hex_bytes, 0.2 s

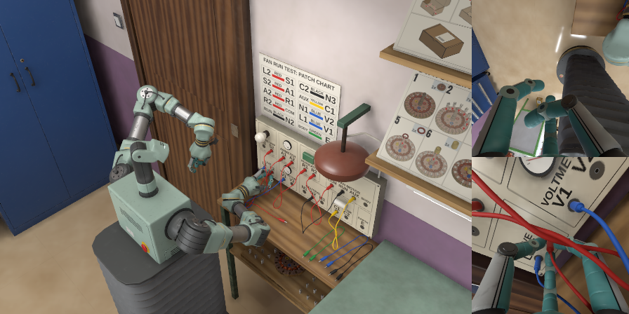R 51 1461 1655, 74 0 67, 0 100 0, 16, tips 0 -18 145, 14 7 145, -13 7 145. L -262 1322 1568, -24 97 6, 94 24 -24, 29, tips 0 -28 102, 17 -10 146, -17 -9 147. Base. Camera 1551, -4 63 78, 100 7 0

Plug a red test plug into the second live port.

8057FF804800800800B0A8007D68008318238047AE8328027E28707E679C819868CC9800800800800800800800800800800800800
